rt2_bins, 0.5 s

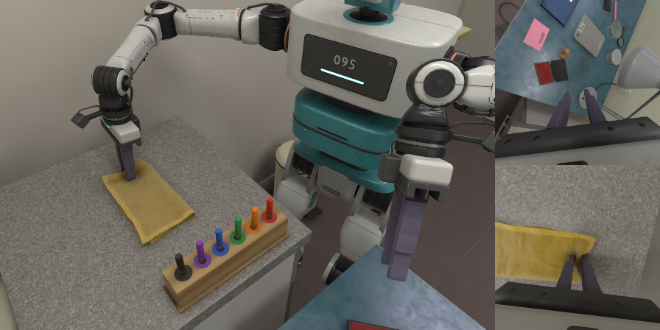R 479 -392 888, 9 -2 -100, -23 -97 -1, 17. L 451 256 1064, 46 22 -86, 77 38 51, 34. Base. Camera 802 261 1517, -58 -46 -68, -62 79 0

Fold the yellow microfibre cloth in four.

0 128 128 131 128 128 128 234 128 128 128 128 128 128 188 128 128 128
